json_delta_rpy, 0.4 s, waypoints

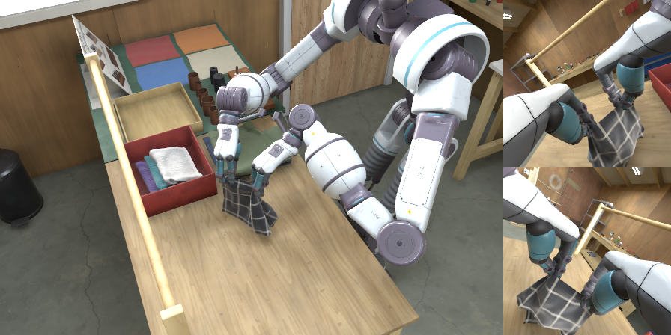R 629 44 195, 11 27 -96, 58 77 28, 0, tips 21 46 154, 28 63 155, 6 63 153. L 559 119 195, 28 7 -96, -84 -47 -28, 0, tips 18 -58 151, 36 -62 155, 6 -67 154. Base. Camera 868 1005 1221, -22 -67 -71, -94 35 -4

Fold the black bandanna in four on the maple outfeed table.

{"right": {"position": {"x": 0.1, "y": -7.1, "z": 3.0}, "rotation": {"roll": 0.1, "pitch": -0.2, "yaw": -0.4}, "thumb": {"thumb_x": 3.8, "thumb_y": 29.3, "thumb_z": -11.8}, "index": {"index_x": 1.2, "index_y": -20.0, "index_z": -8.5}, "middle": {"middle_x": 0.5, "middle_y": -4.8, "middle_z": -2.5}}, "left": {"position": {"x": 0.1, "y": -5.5, "z": 2.7}, "rotation": {"roll": 0.0, "pitch": 0.0, "yaw": -0.5}, "thumb": {"thumb_x": 6.4, "thumb_y": -18.1, "thumb_z": -7.8}, "index": {"index_x": -7.0, "index_y": 16.0, "index_z": -7.0}, "middle": {"middle_x": 0.7, "middle_y": 6.9, "middle_z": -3.1}}}
